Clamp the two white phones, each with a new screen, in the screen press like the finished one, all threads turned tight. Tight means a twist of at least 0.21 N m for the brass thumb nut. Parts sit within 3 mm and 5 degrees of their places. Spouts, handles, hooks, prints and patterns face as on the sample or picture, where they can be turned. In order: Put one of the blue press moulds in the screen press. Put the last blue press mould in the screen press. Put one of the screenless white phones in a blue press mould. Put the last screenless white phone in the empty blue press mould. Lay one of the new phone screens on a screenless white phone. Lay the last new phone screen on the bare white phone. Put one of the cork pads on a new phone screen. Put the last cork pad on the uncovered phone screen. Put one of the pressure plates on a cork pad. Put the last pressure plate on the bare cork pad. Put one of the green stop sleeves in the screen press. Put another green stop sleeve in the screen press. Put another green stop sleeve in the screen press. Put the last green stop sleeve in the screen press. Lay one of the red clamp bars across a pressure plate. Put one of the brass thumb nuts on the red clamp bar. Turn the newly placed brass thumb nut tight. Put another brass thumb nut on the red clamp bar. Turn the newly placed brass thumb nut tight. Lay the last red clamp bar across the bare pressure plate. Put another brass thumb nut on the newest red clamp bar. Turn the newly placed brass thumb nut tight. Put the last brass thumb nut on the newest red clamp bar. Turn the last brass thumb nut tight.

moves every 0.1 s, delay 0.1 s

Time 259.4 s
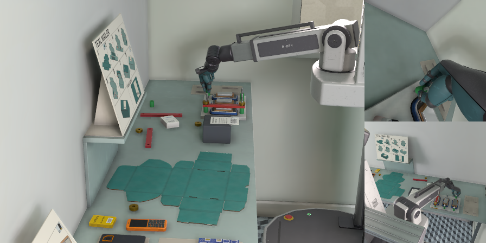C522 R530723912518598510458498591012t515533622i523558622m507562623r492530570l483531563e558668873

R499506501t500508497i499497499m500493497r500499496l501500497
R499506501t499505499i500499500m500494498r500499496
R500506500t499503499m500496498r500500498
Rt500502500m500499500r500501501l500500501
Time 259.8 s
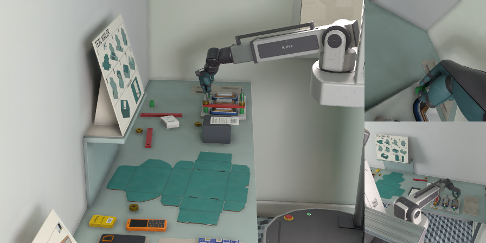C522 R530725912518598510458498591011t516533622i523557622m507561623r492529567l483531560e558669873

Rt500501500i499500500m499500500r500501502l500500502
Rt500500499i500501500m500501500
Rt500499499
Ri500502501m500501500
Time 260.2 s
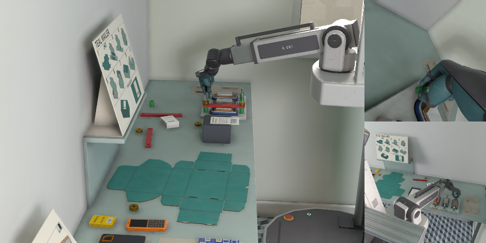C522 R530726912518598510458498591012t516533622i523558622m506563624r492530569l482531561e558670873

Rt500497500i500504501m500503500
Rt500494500i500511501m500507499r499500502l500500502
Rt499494500i500510500r499500505
Ri500507500m500504499r499500505l500500502
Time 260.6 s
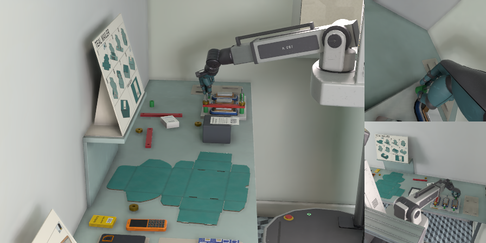C522 R530726912518598510458498591019t516530621i523563623m506566624r492530569l482531561e558670873

Rt499499501m500501500r500500505l500501502
Ri500500499r500501504l500502507
Rr500501503
Rm500499500r500501502
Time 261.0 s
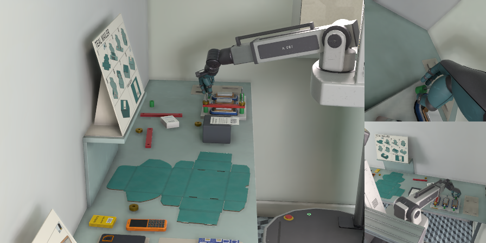C522 R530726912518598510458498591028t515526622i523569623m506570623r492530575l482532565e558670873

hold
hold
R499491501l500500501
R499481501t500498499i500502500m500502500
R496468499499500501500t500497499i500503500m500503500l500500501
